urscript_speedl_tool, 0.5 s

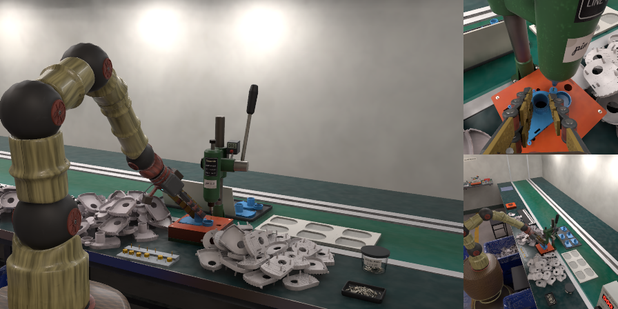R -94 512 1616, 58 71 40, 57 -1 -82, 27. Base. Camera 596, 1 20 98, 100 -3 0

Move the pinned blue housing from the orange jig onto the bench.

speedl(in_tool([-0.007, 0.005, -0.064, 0.00, -0.03, -0.02]), a=5)
rq_move(224)
set_base([0.000, 0.000, 0.000])
